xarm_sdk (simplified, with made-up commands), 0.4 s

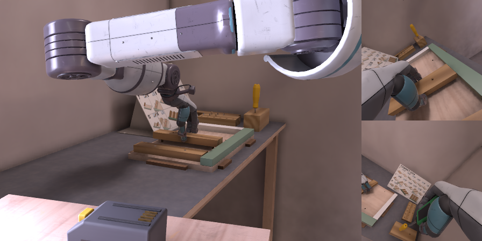R 731 -388 1314, -1 1 -100, 88 47 0, 35, tips 6 27 151, 30 78 153, 9 87 155. L 656 64 907, 1 -1 -100, -48 87 -2, 44, tips 22 -45 151, 30 -108 155, 6 -109 154. Base. Camera -449 855 1259, 80 -56 -21, -57 -82 0
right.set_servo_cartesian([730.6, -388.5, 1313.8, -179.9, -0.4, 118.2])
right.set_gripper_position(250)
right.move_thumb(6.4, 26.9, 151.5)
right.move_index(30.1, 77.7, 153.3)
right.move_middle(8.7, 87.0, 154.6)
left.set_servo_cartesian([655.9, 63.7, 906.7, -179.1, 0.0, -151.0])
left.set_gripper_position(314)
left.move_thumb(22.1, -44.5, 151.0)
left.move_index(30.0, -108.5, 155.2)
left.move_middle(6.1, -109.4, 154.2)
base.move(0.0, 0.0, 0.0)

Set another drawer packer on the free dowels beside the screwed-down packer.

right.set_servo_cartesian([730.8, -388.4, 1314.8, -179.8, -0.3, 118.2])
right.set_gripper_position(146)
right.move_thumb(15.4, 60.9, 142.5)
right.move_index(29.6, 60.1, 147.1)
right.move_middle(7.9, 72.1, 149.7)
left.set_servo_cartesian([655.0, 64.5, 896.4, -179.8, 0.2, -151.0])
left.set_gripper_position(207)
left.move_thumb(25.2, -69.2, 140.8)
left.move_index(28.9, -88.1, 154.0)
left.move_middle(6.1, -101.1, 153.2)
base.move(0.1, 0.0, 0.0)
